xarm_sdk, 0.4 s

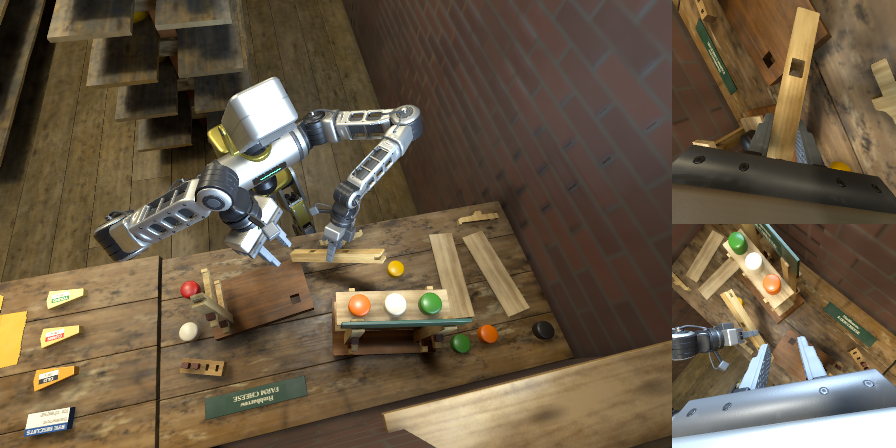R 412 -138 463, 39 20 -90, 46 -89 1, 38. L 408 19 181, 31 -44 -84, -26 81 -52, 30. Base. Camera 667 -215 1119, -32 29 -90, 61 79 4
right.set_servo_cartesian([411.9, -138.0, 462.8, 179.6, -26.1, 27.7])
right.set_gripper_position(294)
left.set_servo_cartesian([408.1, 19.1, 181.3, -148.3, 7.7, -157.3])
left.set_gripper_position(229)
base.move(0.0, 0.0, 0.0)

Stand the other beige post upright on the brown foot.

right.set_servo_cartesian([412.0, -138.0, 462.7, 179.7, -26.1, 27.7])
left.set_servo_cartesian([407.9, -50.5, 217.7, -152.7, 36.7, -172.4])
left.set_gripper_position(152)
base.move(-0.2, 0.0, 0.0)
